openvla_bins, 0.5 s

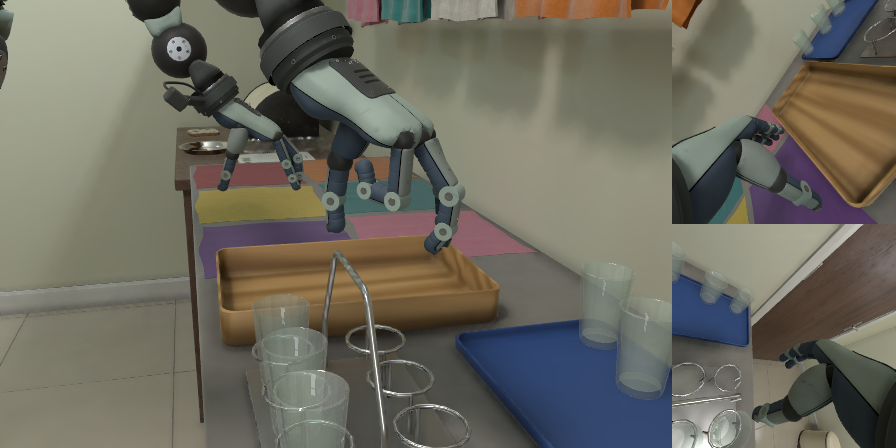R 35 1 446, 1 96 29, 86 14 -48, 66, tips 12 0 104, 20 79 105, 6 78 105, -8 34 55. L -105 -56 873, 0 96 30, -100 3 -9, 81, tips 13 10 103, 18 -89 104, 3 -89 105, -11 -90 102. Base. Camera 342, 0 -96 -29

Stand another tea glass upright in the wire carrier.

130 129 129 128 128 128 209 128 128 128 128 128 128 128 128 128 128 128 128 129 129 129 128 128 128 255 128 128 128 128 128 128 128 128 128 128 128 128 164 126 175
